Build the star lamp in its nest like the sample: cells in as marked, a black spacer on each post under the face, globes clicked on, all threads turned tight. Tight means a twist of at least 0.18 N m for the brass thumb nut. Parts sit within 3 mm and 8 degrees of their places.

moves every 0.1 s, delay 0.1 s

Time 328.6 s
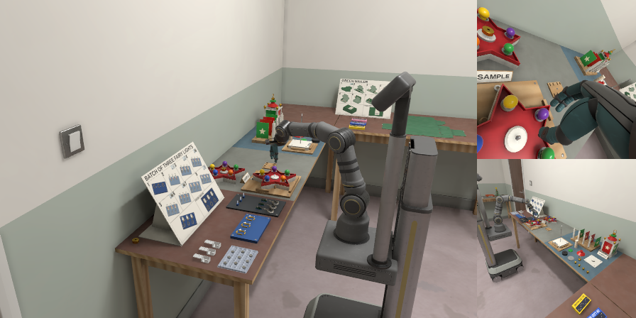C522 R546683717500600500483500598037t513515604i520564605m506564605e605630632

B501508500
B501514500
B502520500
B502525501
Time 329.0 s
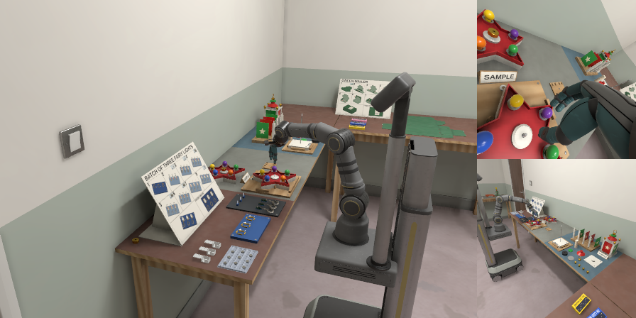C522 R545684713500600500483500598037t513515604i520564605m506564605e604630630

B502531501
B502536501
B503541501
B504545501
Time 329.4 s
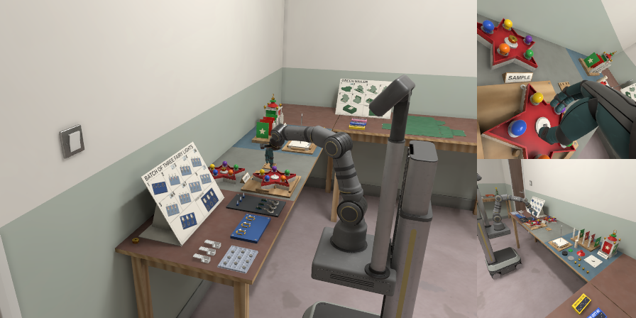C522 R539683700500600500482500598037t513515604i520564605m506564605e598630618

B504550500
B504555500
B505559501
B505561502
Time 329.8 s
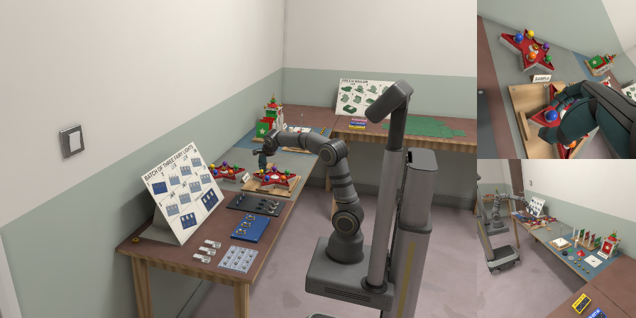C522 R529683680500600500482500598037t513515604i520564605m506564605e589630598

B505564501
B505567501
B505570501
B505572501
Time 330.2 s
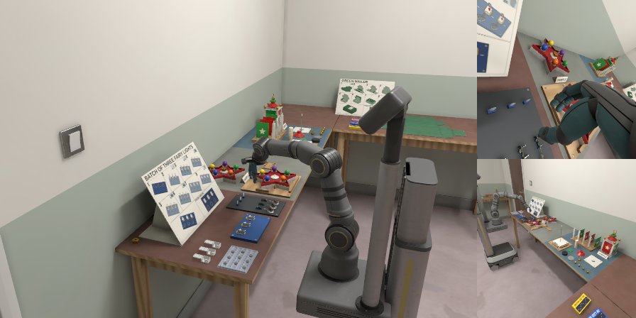C522 R517683654500600500482500598037t513515604i520564605m506564605e578630573

B506573501
B506574502
B506575502
B506575501
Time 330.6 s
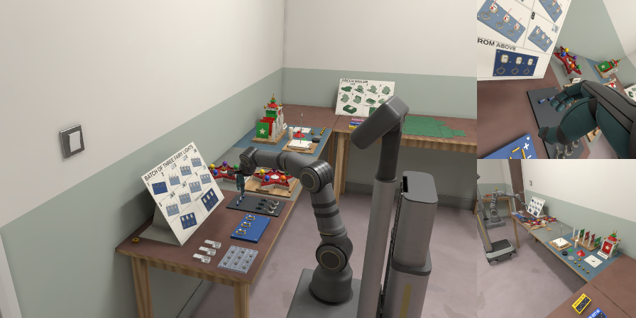C522 R503683624500600500481500598037t513515604i520564605m506564605e565630544

B506574501
B505573501
R500500501500501500500 B505572501
B505570501
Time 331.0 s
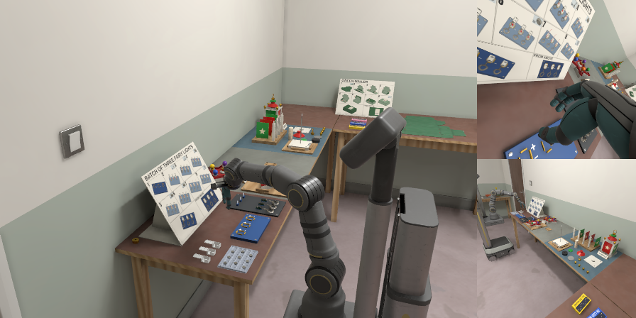C522 R490683595500600500481500598037t513515604i520564605m506564605e551630515

B506568502
B505565502
B505562501
B504559501
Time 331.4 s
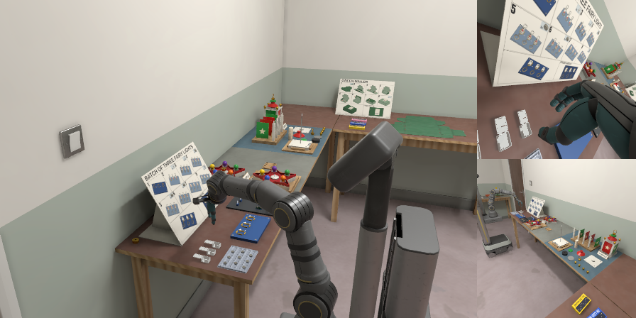C522 R478683568500600500481500598037t513515604i520564605m506564605e539630488

B504555501
B504551501
R500500501 B504547501
B503542501
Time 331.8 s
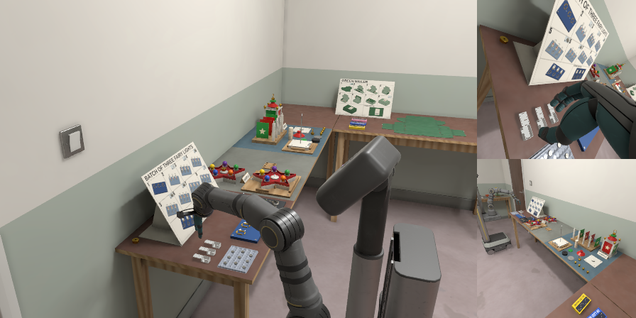C522 R468683546500600500481500598037t513515604i520564605m506564605e530630465

B503537500
B503532500
B502527500
B501521501
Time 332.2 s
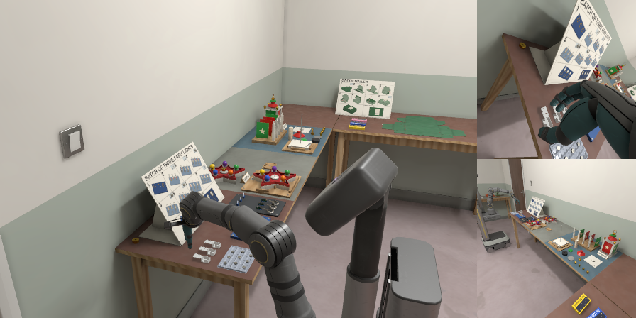C522 R462683532500600500481500598037t513515604i520564605m506564605e523630450

B501515501
B501509500
B502504500
B507501500
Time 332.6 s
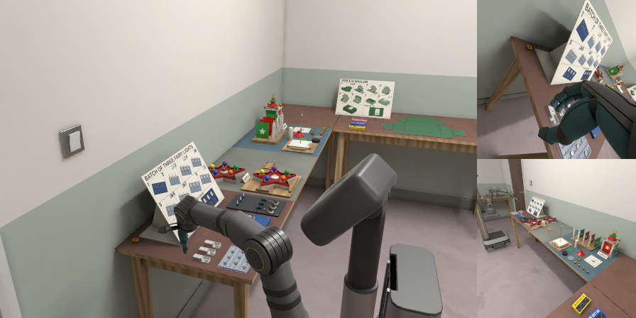C522 R459683526500600500481500598037t513515604i520564605m506564605e520630443

B518500500
B532500500
B545501500
B554501500
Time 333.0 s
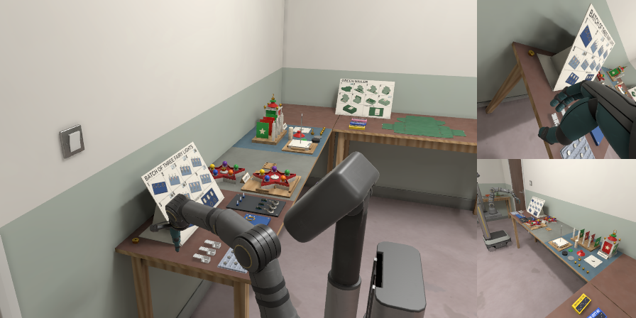C522 R450683529499600500481500598037t513515604i520564605m506564605e513630446

B559501501
B562501501
B562502500
B559502500
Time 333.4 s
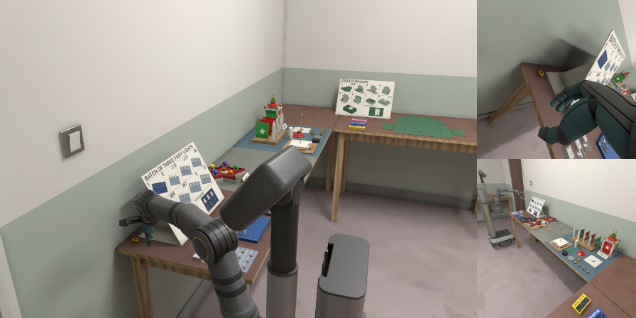C522 R425683537500600500481500598037t513515604i520564605m506564605e489630453

B553501500
B543501501
B532501500
B519501500
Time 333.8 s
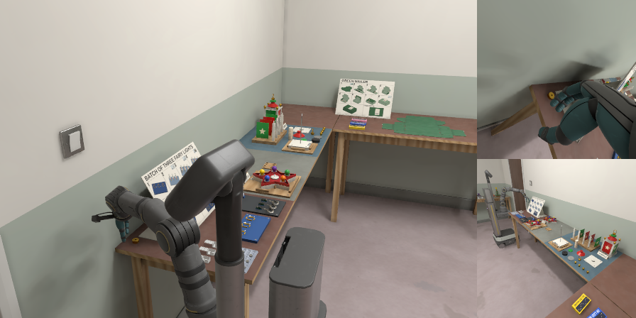C522 R405684543500600500481500598037t513515604i520564605m506564605e468630460

hold
hold
hold
hold
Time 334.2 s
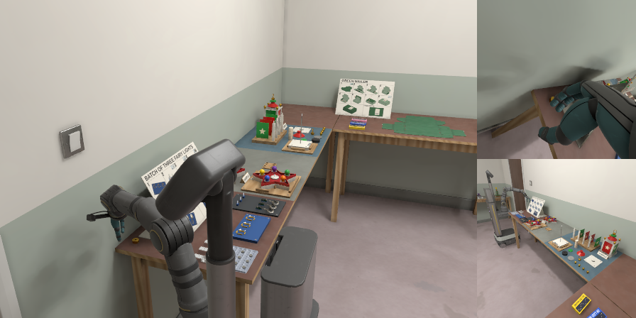C522 R402683544500600500481500598037t513515604i520564605m506564605e463630461

hold
R500505512
R501511525
R502518540500501500500
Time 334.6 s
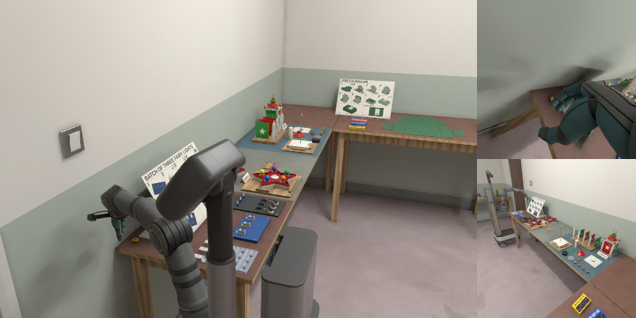C522 R402684546500600500481500598037t513515604i520564605m506564605e462631462

R502521548500502500500
R502523552500503500500
R502523551500503500500
R502522545501502500500
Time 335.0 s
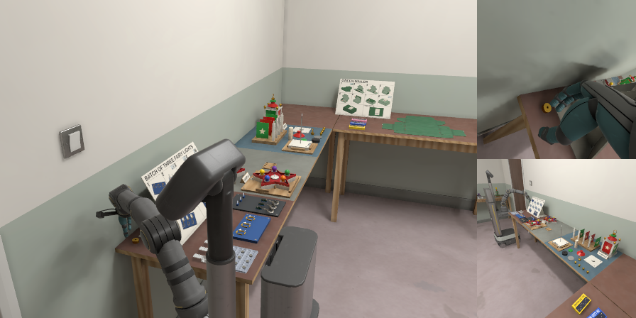C522 R403692564500600499483501599037t513515604i520564605m506564605e454637472

R501520538501501500500
R501516529501501500500
R501513521
R501508512
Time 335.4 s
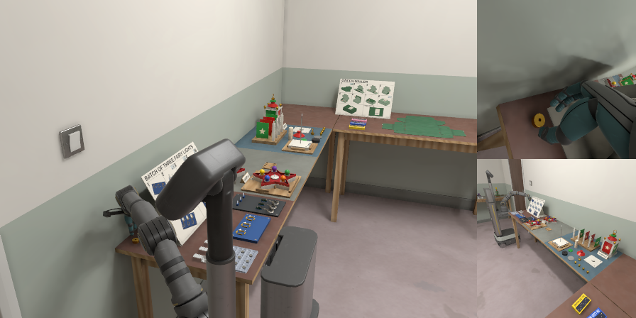C522 R403700578500600499485501599037t513515604i520564605m506564605e449646484

hold
hold
hold
R500511499
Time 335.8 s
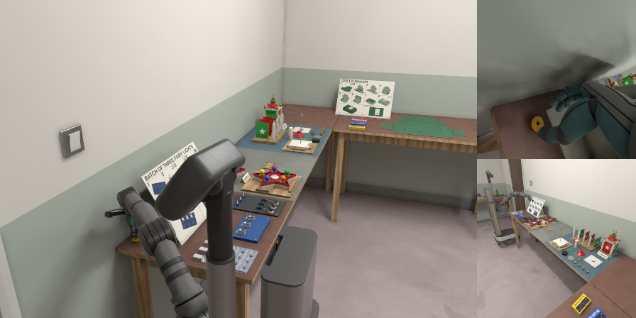C522 R403701580500600500485500599037t513515604i520564605m506564605e448649486

R501523499
R501529499
R500526500
R500517500
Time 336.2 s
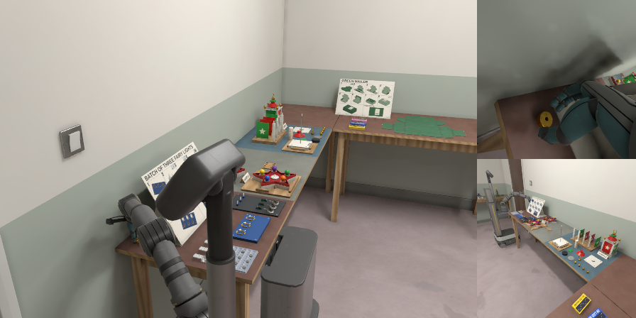C522 R404709579500600500485500599037t513515604i520564605m506564605e447649486

hold
hold
Rt500503500i500497500m500497500
Rt500505500i500495500m500495500
Ri500495500m500495500
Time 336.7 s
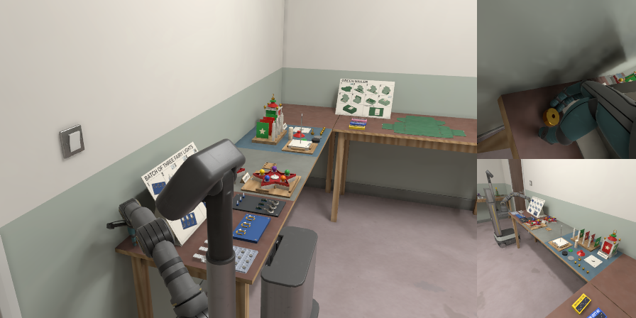C522 R404712580500600500485500599036t513515604i520564605m506564605e447650486

Rt500504500i500495500m500495500
Rt500503500i500495500m500495500
Rt500503500i500495500m500495500
Rt500503500i500495500m500495500
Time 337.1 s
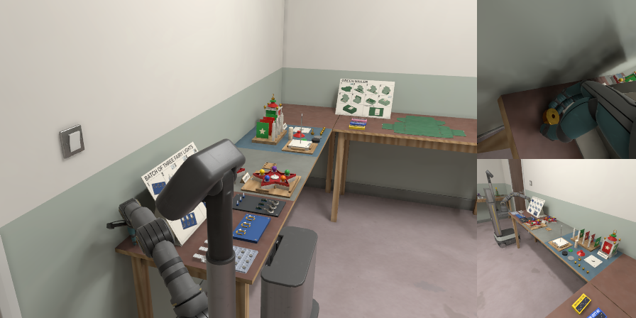C522 R404712580500600500485500599025t513520604i520557605m506558605e447650486

Rt500503500i500495500m500495500
Rt500499500m499500500
Rt500506499i499498499m500498499
Rt501513497i499496498m500495497
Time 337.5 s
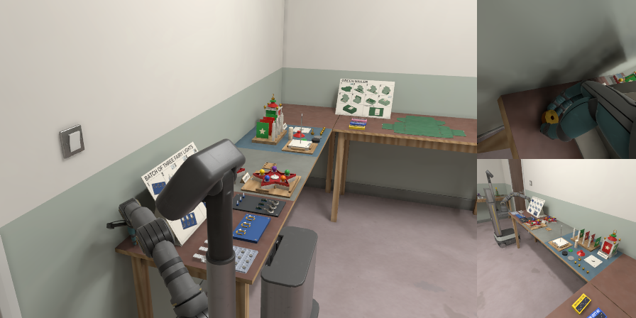C522 R404712580500600500485500599021t513520605i520553606m506554606e447650486

hold
Ri499494499m500494498
hold
Rt500511497
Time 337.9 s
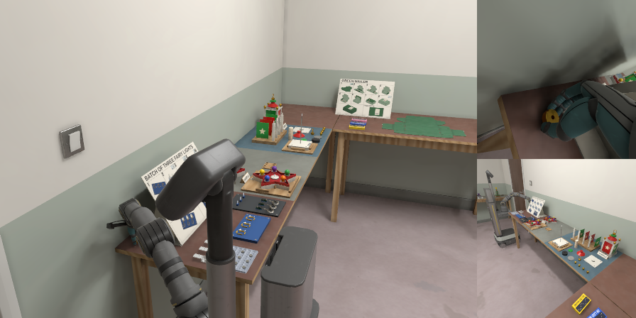C522 R404712580500600500485500599019t513522604i520553605m506554605e447650486

hold
hold
R500484499
R501468495
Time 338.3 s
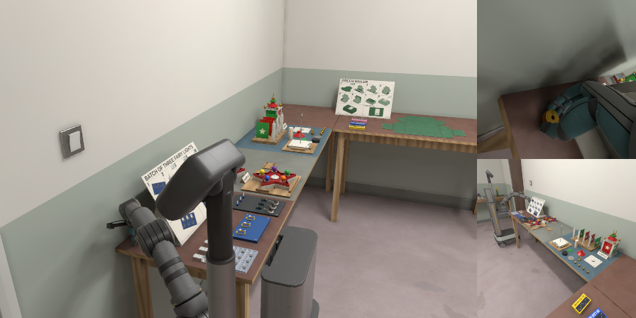C522 R404712580500600500485500599018t513522604i520553606m506554605e447650486

R504456481500498501500
R508456466500494500500
R510466460500482500500t501513497i499494498m499493498
R509479461500471500500t501514496i499493497m499492497
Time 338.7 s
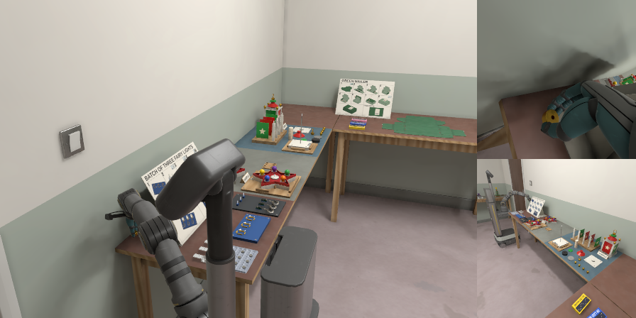C522 R405699573500600500482500598018t513522604i520553606m506554605e451642480

R508488466500463500500t501516495i499492497
R507490470500460499500
R507490473500460499500i499493498
R506491473499460500500
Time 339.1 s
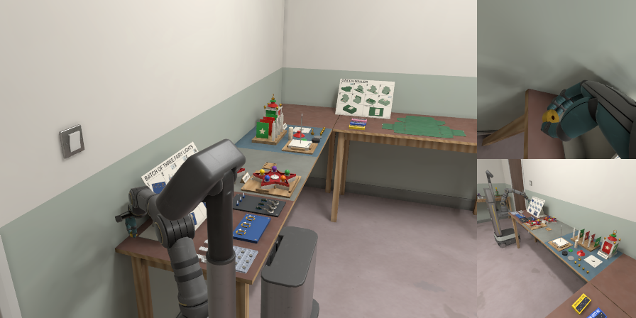C522 R408692560500600501443499582017t513523604i520552605m505554605e464633472

R506491473499459500500
R506491473499459500500
R506490471500459500500
R507490470499461501500
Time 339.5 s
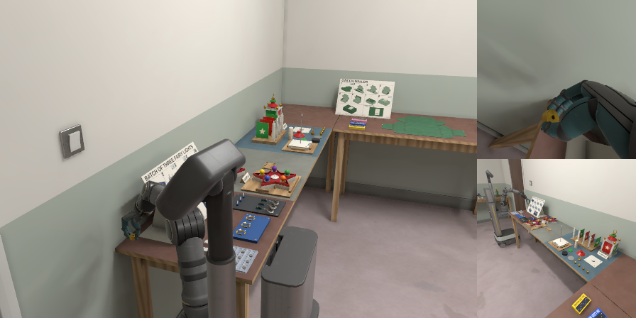C522 R411689550500600500410500543017t513523604i520552605m505554605e470632471

R507491471499469501500
R506492475499479500500
R503495484500489500500
hold
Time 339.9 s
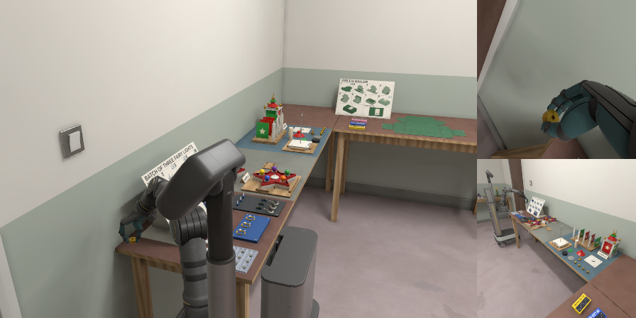C522 R414685539500600500400500503017t513523604i520552605m505554605e473631470

R500500499t500510497i499495498m500494497
hold
R500500500499500500500
Rm500494498
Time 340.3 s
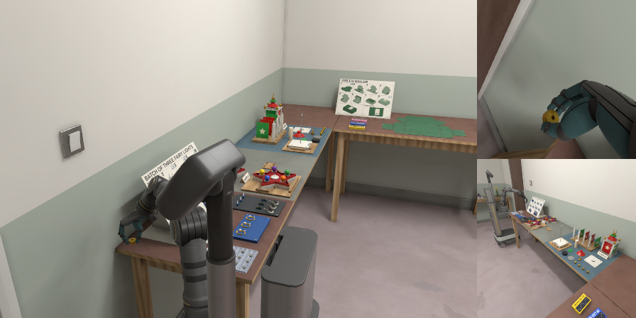C522 R414685537500600501400500499018t513522604i520552605m505554605e473631469

hold
B497500500
B488500500
B475499500
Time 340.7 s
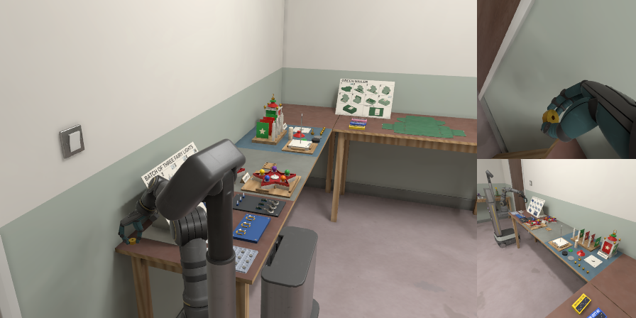C522 R414685537500600500400500499018t513522604i520552605m505554605e473631469

B462499500
B452498500
B444498500
B439498500
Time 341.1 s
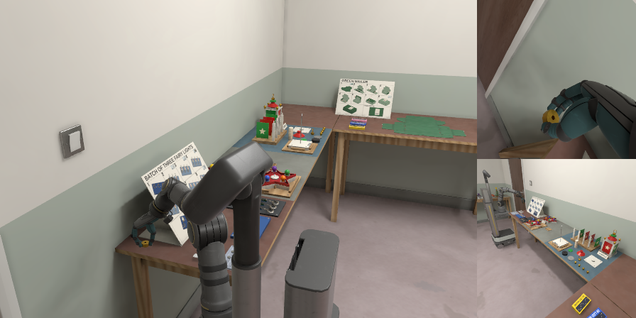C522 R428685532500600500400500499018t513522604i520552605m505554605e487631465

B437499499
B437498499
B441498500
B447498500
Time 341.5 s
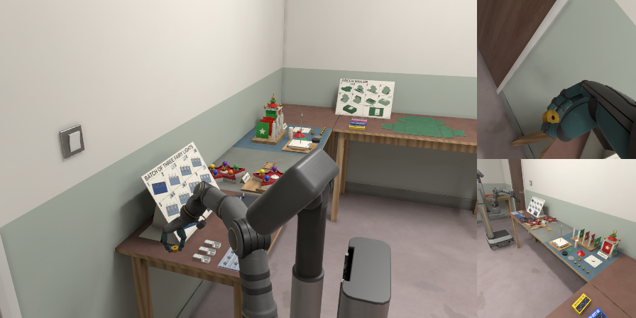C522 R454685525500600500400500500018t513522604i520552605m505554605e513631457

B456499500
B467499500
B480500500
B492500500
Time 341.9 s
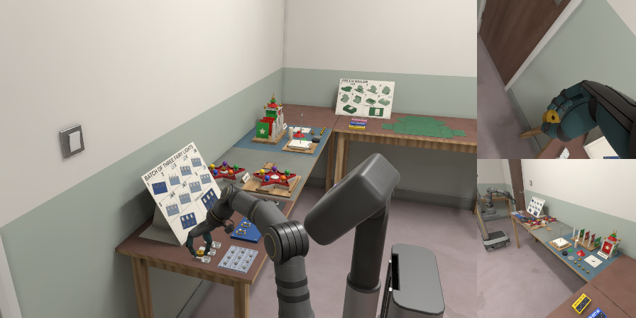C522 R473685519499600500400499500018t513522604i520552605m505554605e532631452

B499497500
B500491500
B499485500
B498479500
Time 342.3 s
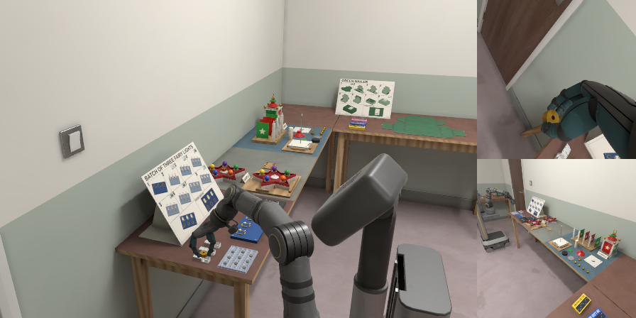C522 R475685520500600500400500499018t513522604i520552605m505554605e534631452

B498474499
B497468499
B497463500
B496458500
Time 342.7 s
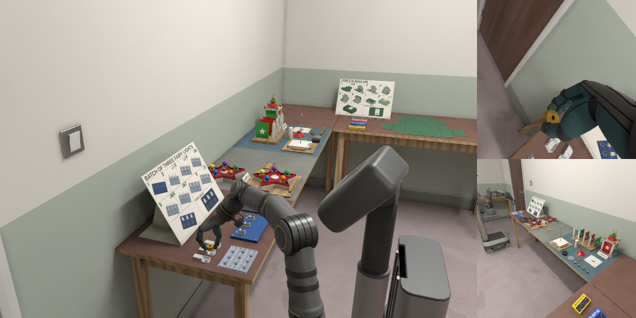C522 R480685530500600500400500500018t513522604i520552605m505554605e539631462

B496454499
B496449499
B496445500
B495441500
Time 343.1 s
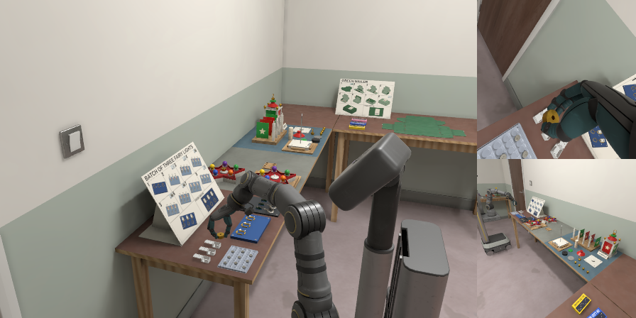C522 R488685548500600500400500500018t513522604i520552605m505554605e547631480

B494438499
B494434499
B494432499
B494430499
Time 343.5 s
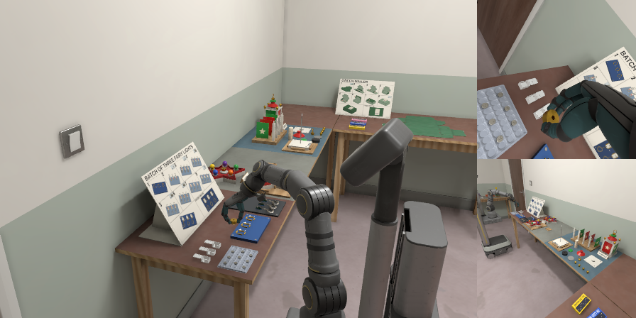C522 R499685572500600500400500500018t513522604i520552605m505554605e557631505

B494428499
B494426500
B494426500
B494426499
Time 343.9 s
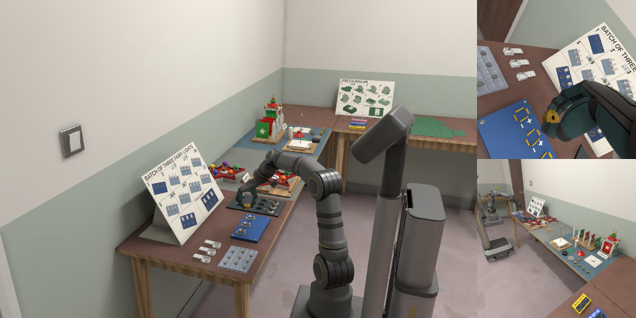C522 R512685601500600500400500500018t513522604i520552605m505554605e570631533

B494426499
B494426499
B493427499
B494429499
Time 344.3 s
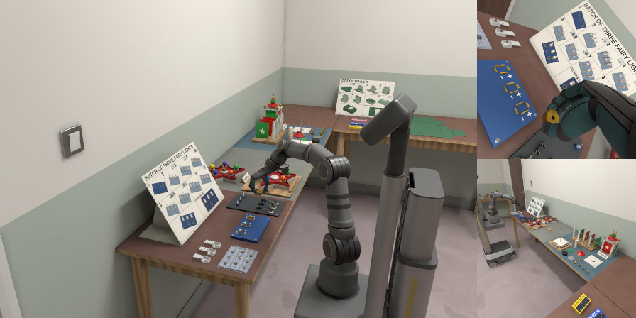C522 R525685631500600500400500500018t513522604i520552605m505554605e583631563

B494431500
B495434500
B495437499
B495440499
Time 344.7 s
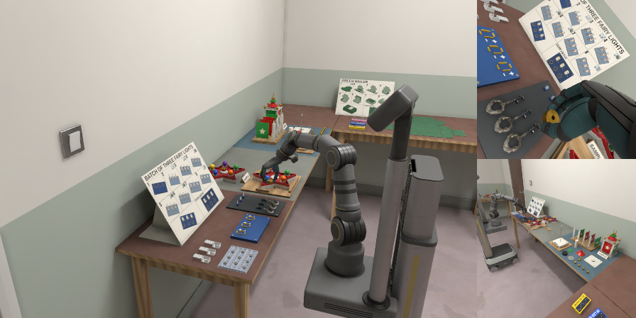C522 R538685658499600500400499501018t513522604i520552605m505554605e596631590

B495443499
B495447499
B496451500
B496456500
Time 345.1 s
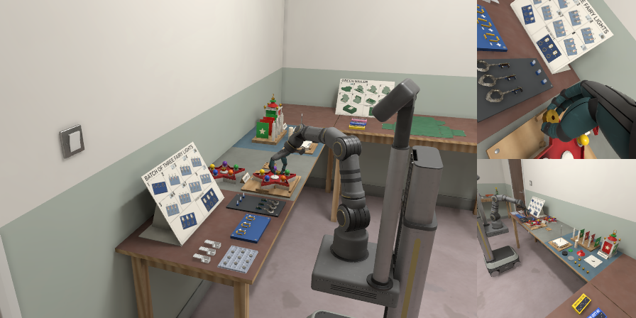C522 R548685681500600500400500501018t513522604i520552605m505554605e606631613

B496461500
B497466499
B498472499
B498477500
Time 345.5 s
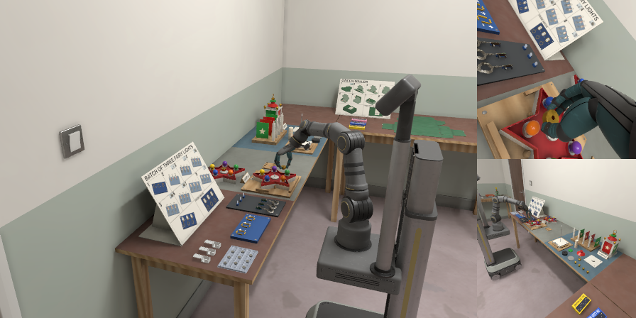C522 R556685697499600500400499501018t513522604i520552605m505554605e613631629

B498483500
B499489500
B500495500
hold
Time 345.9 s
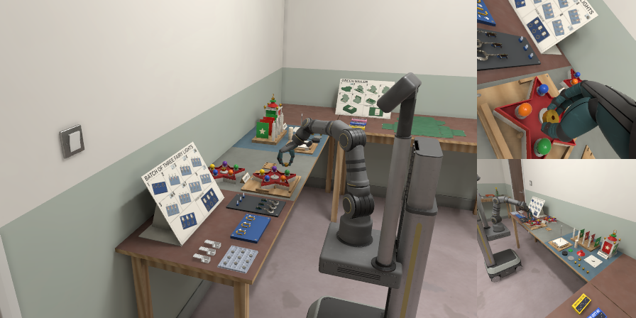C522 R559685704499600500400499501018t513522604i520552605m505554605e617631636

hold
hold
hold
R491505505500492500500
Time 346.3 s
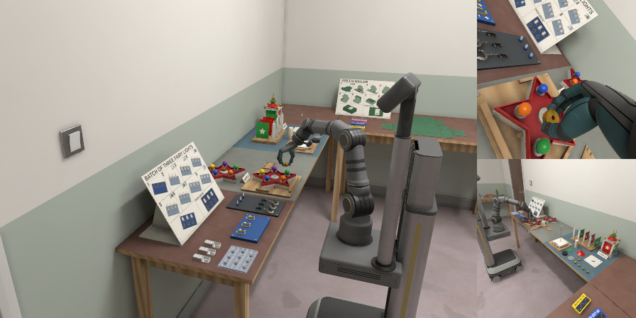C522 R559685704500600500400500501018t513522604i520552605m505554605e617631636

R482510509500483500500
R477513511500473500500
R479512510500467500500t499512497i499496499m500493497
R482513509500464500500t500514497i499495499m500492497
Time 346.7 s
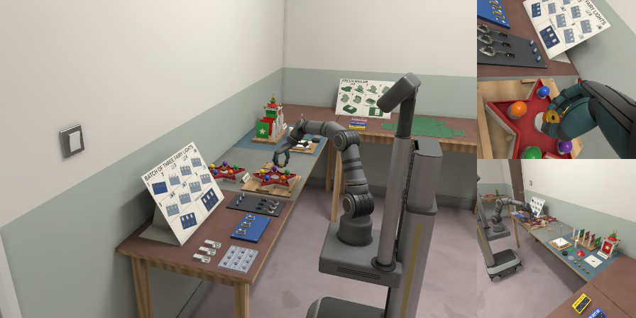C522 R553688707500600500403500477018t513522604i520552605m505554605e613635645

R484514508500464500500t500515496i499494499
R488517506500470500500t501516495i499493498m499491496
R491518504500478500500
R495513502501488500500
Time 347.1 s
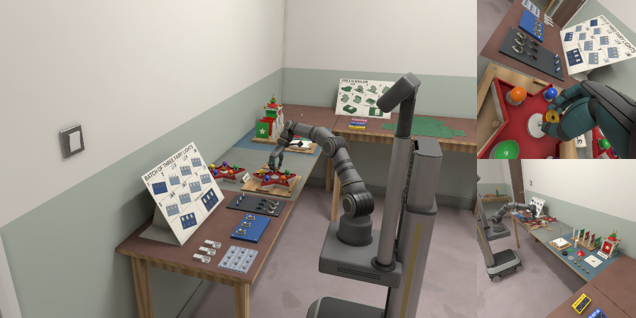C522 R548694710500600499422500438017t513523604i520552605m506554605e606648660

Rt500510498i499496499m500493498
hold
hold
R500500500500500501500t500511497
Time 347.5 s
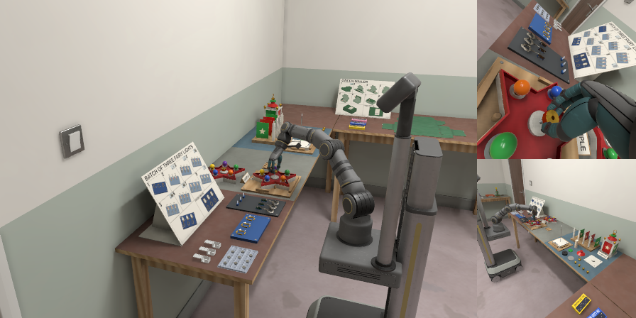C522 R547697710500600500426500432018t513522604i520552605m506554606e603652663

R500502499500500503500
R500503499500500504500
R500504499
R500504500
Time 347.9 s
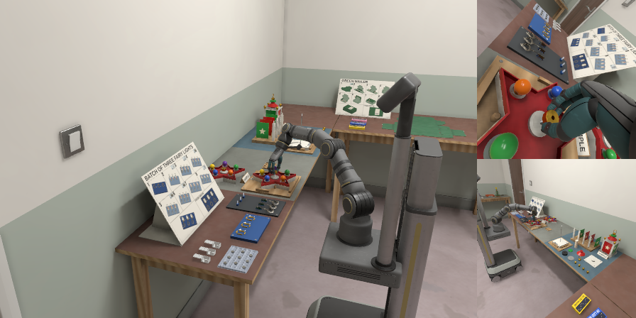C522 R547698710497600500426498432018t513522604i520552605m506554606e604651663

R500505500
R500505500
R500505500
R500504500
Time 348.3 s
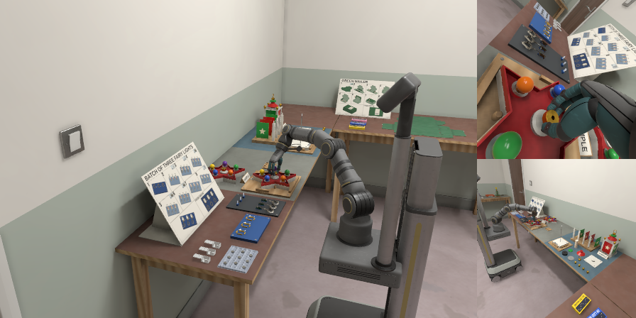C522 R547700710496600500426497432018t513522604i520552605m506554606e605651663

hold
hold
R500500500499524498500t501509498i499497499m500494498
R499500500499548496500t500503499i500499499m500498499
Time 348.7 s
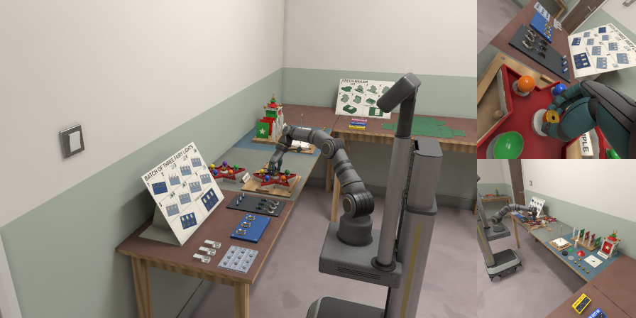C522 R547700710496600500425498433018t513522604i520552605m506554606e605651663

R500500500499563497500t501500500i500501500m499500500
R501500501499566499500t500501500i500500501m500499500
R502500501500566500500t501501500i500499500m500499500
R502500501500565500500i500499500
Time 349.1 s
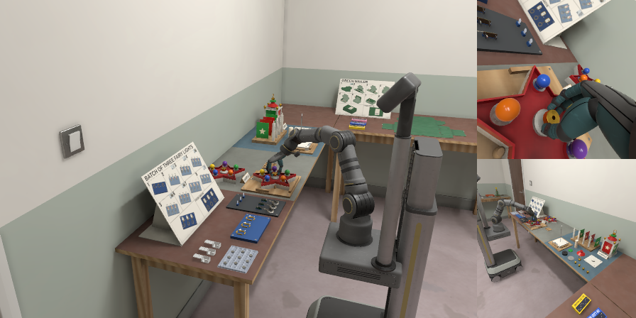C522 R546700710500600500400500507021t512521604i520554606m506556606e610637648

R501500501500559500500
R501500501500552500500i499498499m500496499
R500500500501547500500i499497499
R500500500501545500500i499496499m500495499
